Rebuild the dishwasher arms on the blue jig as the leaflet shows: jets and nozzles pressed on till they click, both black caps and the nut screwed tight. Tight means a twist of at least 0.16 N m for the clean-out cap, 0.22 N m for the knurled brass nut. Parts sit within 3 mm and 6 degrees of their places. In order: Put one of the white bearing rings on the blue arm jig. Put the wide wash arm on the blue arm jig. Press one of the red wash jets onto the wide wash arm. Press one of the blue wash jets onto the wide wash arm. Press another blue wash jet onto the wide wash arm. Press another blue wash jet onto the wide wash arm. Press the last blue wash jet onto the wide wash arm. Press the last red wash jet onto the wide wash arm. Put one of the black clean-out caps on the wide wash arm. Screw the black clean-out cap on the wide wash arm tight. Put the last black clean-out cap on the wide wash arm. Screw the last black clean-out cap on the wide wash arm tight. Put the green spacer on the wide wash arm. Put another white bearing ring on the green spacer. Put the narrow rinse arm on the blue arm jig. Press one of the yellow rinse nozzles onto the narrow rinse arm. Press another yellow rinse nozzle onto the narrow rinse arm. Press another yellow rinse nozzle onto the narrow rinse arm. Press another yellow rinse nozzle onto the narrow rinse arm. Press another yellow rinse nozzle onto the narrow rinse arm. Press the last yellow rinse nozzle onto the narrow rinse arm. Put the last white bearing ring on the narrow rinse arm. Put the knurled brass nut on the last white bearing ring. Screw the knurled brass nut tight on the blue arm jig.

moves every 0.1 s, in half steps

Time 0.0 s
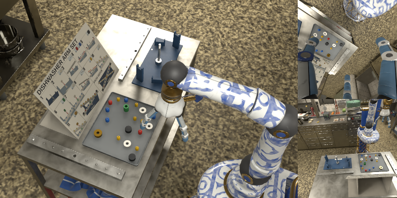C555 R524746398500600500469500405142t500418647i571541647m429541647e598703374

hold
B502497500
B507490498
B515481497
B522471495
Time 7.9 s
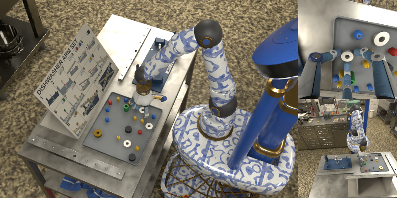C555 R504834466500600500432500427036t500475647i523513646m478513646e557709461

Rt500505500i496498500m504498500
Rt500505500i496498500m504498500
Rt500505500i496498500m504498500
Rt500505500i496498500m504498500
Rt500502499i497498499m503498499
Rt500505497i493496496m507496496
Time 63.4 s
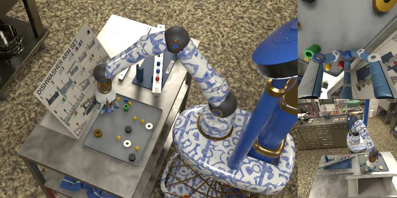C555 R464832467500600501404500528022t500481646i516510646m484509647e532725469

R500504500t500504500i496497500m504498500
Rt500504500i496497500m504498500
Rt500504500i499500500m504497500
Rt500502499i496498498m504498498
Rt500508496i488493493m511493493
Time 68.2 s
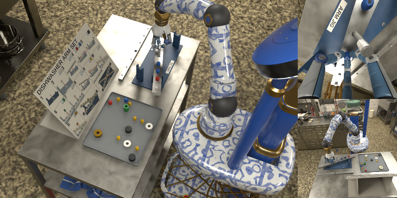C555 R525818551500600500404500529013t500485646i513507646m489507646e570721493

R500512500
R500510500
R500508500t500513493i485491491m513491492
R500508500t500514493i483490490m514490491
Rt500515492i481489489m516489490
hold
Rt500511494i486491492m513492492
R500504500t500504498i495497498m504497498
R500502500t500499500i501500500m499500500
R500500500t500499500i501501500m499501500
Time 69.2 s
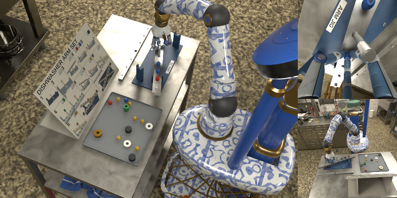C555 R525819551500600500404500529014t500484645i514507646m488507646e570721494

R500494500
R500474500
R500452500500504500500t500498500i502501500m498501500
R499430495500514500500
R495420488500526500500m496502500
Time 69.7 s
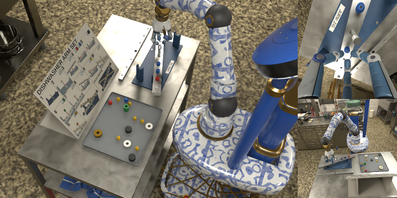C555 R525808550500600500406500535020t500482646i516509646m486509646e570718490

R494426478500528500500t500498501
R491440472500528500500i501501501
R491456464498526499500m499501501
R487468455498524499500
R485482447500526500500
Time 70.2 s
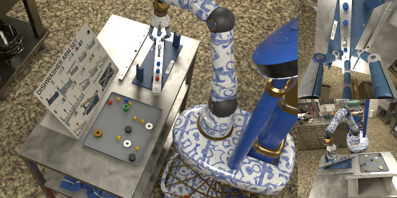C555 R522795541500600501418500557024t500480647i517510647m483510647e570712480

R483492439500530500500
R480504431498534499500
R479512430497536501500
R476516430497538501500
R475516432500538500500
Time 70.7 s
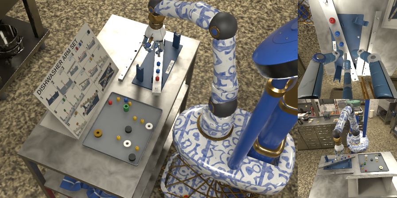C555 R517797525500600500438500578024t500480647i517510647m483510647e570708469

R470516432500538500500
R469516433500538500500
R467516437497538501500
R464516439497536501500
R458516441500536500500
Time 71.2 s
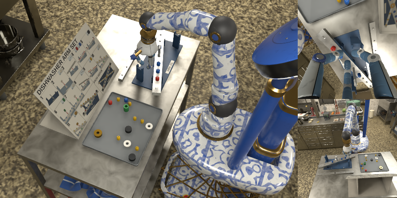C555 R507802506500600500471500596024t500480647i517510647m483510647e568707463

R455516441500538500500e487502502
R453516442499538502500
R452518444499538502500
R448522442500538500500
R447526444500536500500
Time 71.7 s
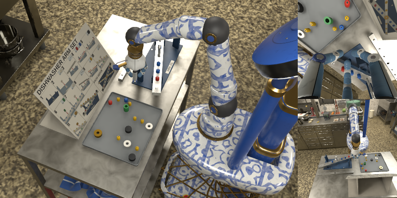C555 R494807491500600501506499600024t500480647i517510647m483510647e562708463

R451534448499534502500
R454542452499534502500
R464550463499530502500
R476554474499526502500
R487554486499520502500
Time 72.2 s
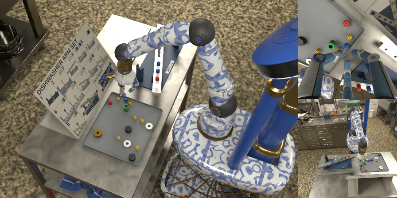C555 R485820481500600500532500595024t500480647i517510647m483510647e552712466

R495548493500514500500
R499528497
hold
R502500501
hold
hold
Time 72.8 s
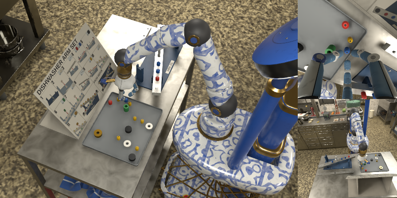C555 R484825480500600500536500593024t500480647i517510647m483510647e548714467

hold
R499510497
R500522493
R501528494
R502528497
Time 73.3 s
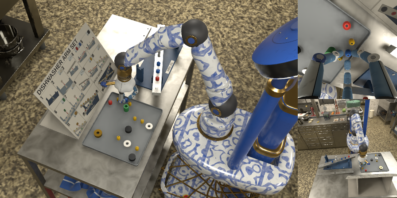C555 R484829479500600500536500593024t500480647i517510647m483510647e546715468

R501524498
R500518500
R500510500
hold
R500500500
Rt500503500i497498500m503498500
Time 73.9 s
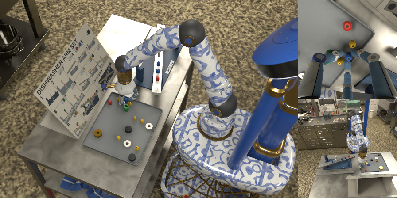C555 R484833479500600500536500593024t500480647i517510647m483510647e544717469

Rt500505500i495497500m505497500
Rt500505500i495497500
Rt500505500
Rt500505500i499500499m500500499
Rt500503500
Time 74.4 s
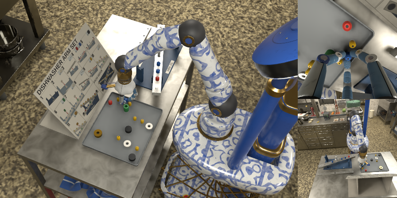C555 R484833479500600500536500593015t500487647i515508648m485508647e544717469

Rt500505497i489494495m510494495
Rt500510494i482489490m518490490
Rt500515491i477487486m523487486
Rm522489487
hold
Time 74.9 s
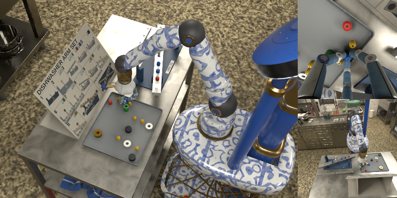C555 R484833479500600500536500593012t500488646i513506647m486507646e544717469

Rt500514492
hold
R500496500
R500474500
R501450503
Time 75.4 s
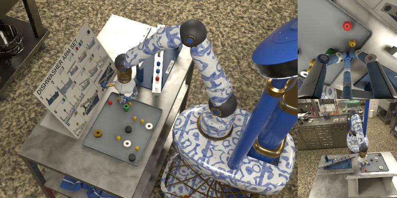C555 R484829479500600500536500593012t500488646i513506647m486507646e545716468

R503432506500496500500e537480492
R506428513500490500500
R512430523500490500500m523490487
R514436531500490500500
R520444542498488499500
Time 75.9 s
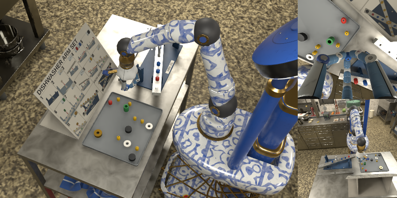C555 R487811485499600500529500596012t500488646i513506647m487507647e555711465

R525450552498488499500
R531458562501488498500
R535464571501486498500
R539470583500482500500
R544478591500482500500
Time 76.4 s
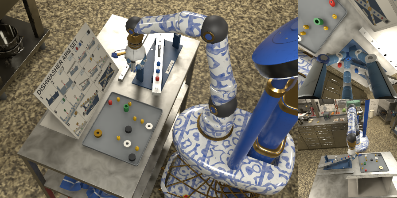C555 R496801503499600500515500599012t500488646i513506647m487507647e562709466

R550484597501480498500i478490487m522490487
R550488601501480498500
R552490602501480498500
R551488604500480500500
R552488602500480500500e513516549
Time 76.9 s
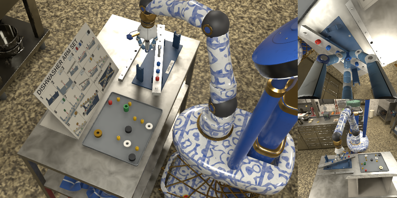C555 R510798530500600499497501600012t500488646i513507647m487507647e565711474

R550490601502480501500e514520552
R550496601503480499500
R547502594501482498500
R541510584500486500500
R536520572502488501500m523491487
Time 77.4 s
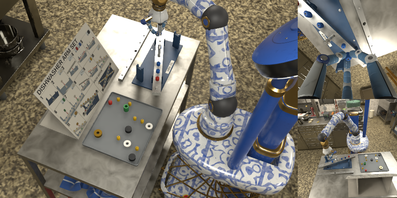C555 R522798554500600499481501598012t500489646i513507647m487507647e567718488

R528530556503490499500
R520540542503492499500
R512544523502494501500
R506542510502496501500
R502526501
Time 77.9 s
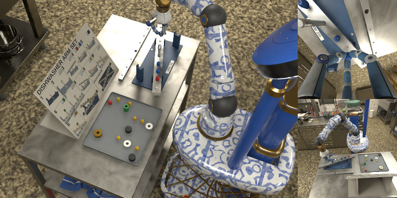C555 R526809562500600500475500597012t500489645i513507647m487508647e567723496

Rt500513493i477490486
hold
hold
R500508496504500500500
R500518493509500501500
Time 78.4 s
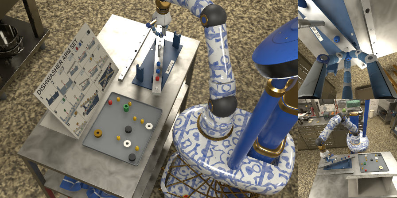C555 R526810562500600502475498597012t500489645i513507647m487508647e567723495

R501524494509500501500
R500526496
R501524498502500501500
R500522500
R500518500
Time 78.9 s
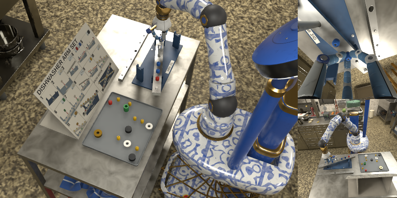C555 R526817561499600505475495597012t500489645i513507647m487508647e567722495

R500514500
R501512498
R501512498
R500512500
R500510500
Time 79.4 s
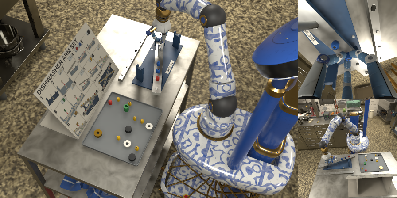C555 R526819561499600506475494597011t500489645i513507647m487508647e567723496

R500510500i477491486m523491486
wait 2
R500506500t500506497i488495494m512495494
R500504500t500499500i500499500m500500501
R500502500i501500500m499500500
R500496500t500498500i501501500m499501500
R498480499t500498500i501501500m499501500
R495462497500498500500t500497500i501501500m498501500e509492493
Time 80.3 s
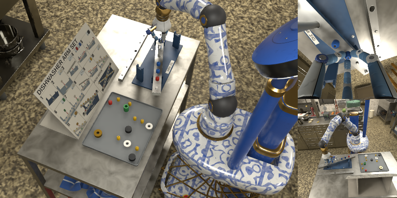C555 R526816561499600506475494597017t500486646i515508647m485509647e567722495

R486454492500496500500t500494500i504503499m496503499
R476458486500492500500t500494501m497502500
R460466477498488499500t500495501
R446476466498486499500m499500500
R432488458498482499500t500498500
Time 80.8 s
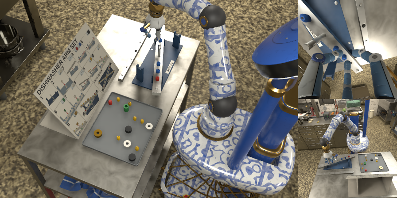C555 R516807555499600505466495594027t500479646i519511646m481511647e566720492

R421498449499478497500t500499500
R414506445499476497500
R412512444498474499500
R419514441497472501500
R423514437498472499500
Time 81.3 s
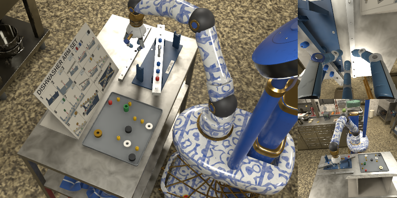C555 R494810540500600503445497583028t500478646i519511646m481511647e556722490

R431516432498474499500
R438516431498474499500
R446514427497474501500e480504491
R449514421499474502500e481502489
R456514416499474502500
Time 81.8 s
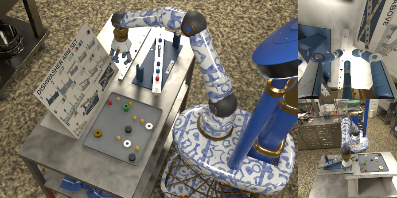C555 R479814521500600503427498568028t500478646i519511646m481511647e548724487

R462516411498472499500
R471514407498472499500
R478516404497474501500
R480516400497476501500
R481516398498476499500
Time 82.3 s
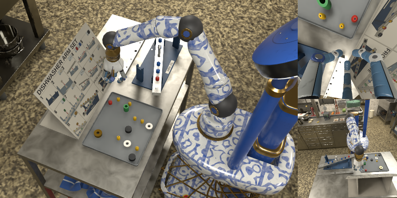C555 R471818495500600501412499548028t500478646i519511646m481511647e544722480

R481520398498476499500
R482524404497478501500e480504483
R486526429497484501500
R493524457
R498514480498496499500
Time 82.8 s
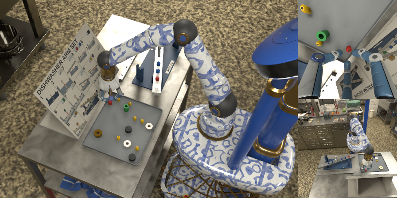C555 R468824477500600500407500536028t500478646i519511646m481511647e539723475

hold
hold
hold
R499512502
R499524502
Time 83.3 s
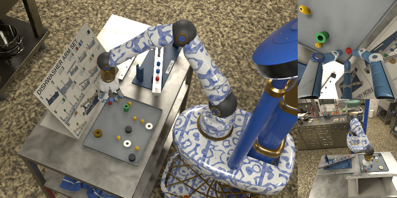C555 R468826477500600500406501535028t500478646i519511646m481511647e538724476

R499530502
R500528500
R500526500
R500520500
R500510500
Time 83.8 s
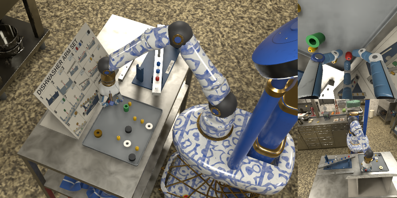C555 R468833477501600500406501535028t500478646i519511646m481511647e535726477

hold
hold
Rt500504500i496498500m504498500
hold
Rt500505500i496498500m504498500
Rt500505500i496498500m504497500
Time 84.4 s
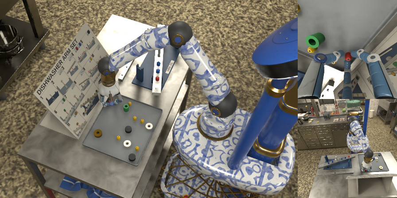C555 R468833477500600500406500535020t500482646i516509646m484509647e535726477

Rt500504500i496498500m504497500
Rt500505500i496497500m502499500
Rt500502500i501500500m500501499
Rt500505497i492495495m509496495
Rt500510494i485491491m517491491
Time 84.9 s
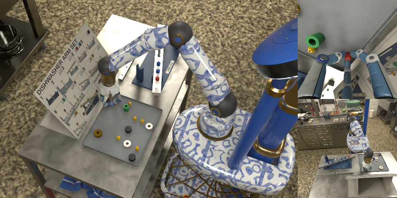C555 R467833477500600500406500535015t500487647i514508647m486508646e535726477

hold
Ri485492492m514492492
Rt500510495m514492492
Ri484493492
Ri484492491m515492491
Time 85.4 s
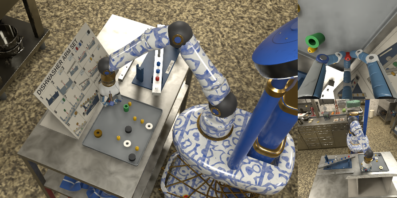C555 R467833477500600500406500535013t500487646i513508646m487507646e535726477

Rt500511494
R501492503i483492491m516491491
R501476505t500512494i483491490
R504464521i482491490m517491490
R508462542
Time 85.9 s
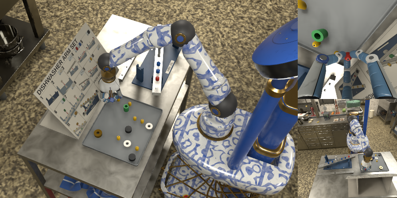C555 R468828480500600500406500535012t500487646i513508646m487506646e537725477

R512464567i482491489m518491489
R513468584t500513493i482490489
R516472595
R518476603t500514493i480489488m520490488e523508539
R520480604e522512541
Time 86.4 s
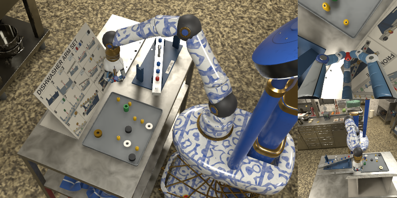C555 R472821500500600500406500535012t500487646i513508646m487507646e543725484

R523484604
R526484599
R531484597502500501500
R538484594
R545484593
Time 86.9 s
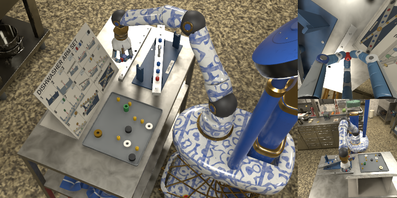C555 R481816529500600500406500535012t500488646i513508646m487507646e549728493

R550484589
R555484581
R561484575e534506525
R569484573
R573482573
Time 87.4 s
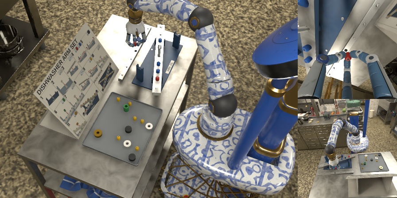C555 R497812550500600500406500535012t500488646i513508646m487507646e557730499

R579482567
R583484565
R585486564
R584488563
R580492561
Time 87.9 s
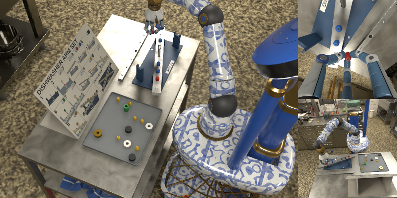C555 R517808565500600500406500535012t500488646i513508646m487507646e567730503

R567500551
R547510534
R524512519
hold
hold
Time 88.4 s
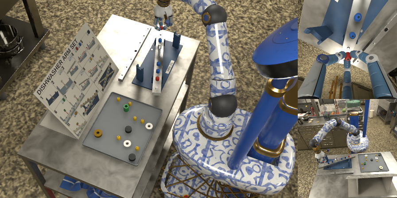C555 R528809574500600500406500535012t500488646i513508646m487507646e571732507

Ri479490487
hold
R500504500
R499510497499500502500
R499520497498500503500
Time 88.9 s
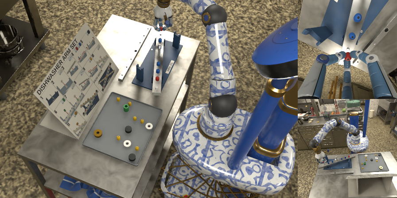C555 R528811573499600500406500535012t500488646i513508646m487507646e571732507

R499526497e511506509
R500526500e509508508
R500522500
R498518499
R499514497
